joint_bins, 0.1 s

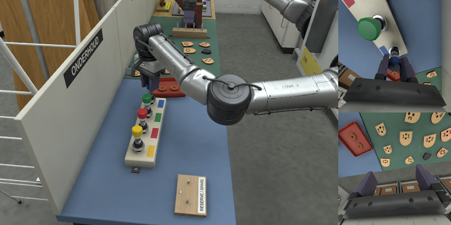R joints 111 43 -93 96 -73 100 -126, 529 -228 242, 0 0 -100, 0 -100 0, 94. L joints 84 18 -71 68 78 -103 101, 640 104 109, 0 0 -100, 80 -60 0, 28. Torso joints 185. Camera 496 900 608, 8 -79 -61, -99 -10 1

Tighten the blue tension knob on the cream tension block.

128 128 128 128 128 128 128 255 128 128 128 129 128 128 120 1 128
